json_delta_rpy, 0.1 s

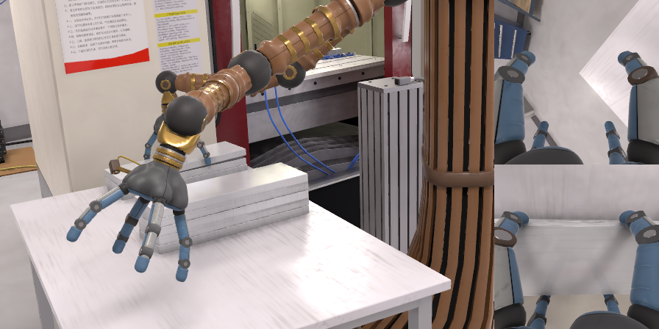R 833 -108 67, 0 0 -100, 100 -6 0, 195, tips 0 -119 172, 114 -6 174, -6 107 178, -106 8 178. L 587 997 225, 35 45 -82, 53 -82 -22, 195, tips 0 110 179, 110 0 179, 0 -110 179, -110 0 179. Camera 121 2116 747, 19 -94 -29, -98 -18 -7

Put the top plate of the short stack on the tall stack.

{"right": {"position": {"x": -0.1, "y": -0.2, "z": 1.5}, "grip": 0.98}}
